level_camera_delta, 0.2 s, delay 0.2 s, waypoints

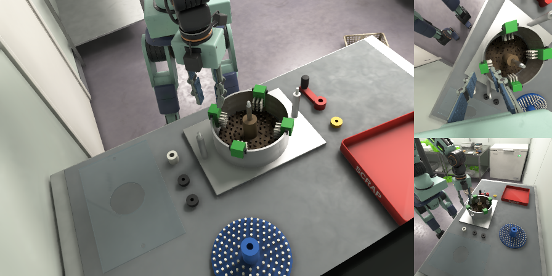R -78 576 553, 0 100 0, 94 0 -33, 41. Base. Camera 1578, -12 80 59, 99 14 0

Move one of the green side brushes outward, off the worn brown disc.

R505534504500502499500 B500500500
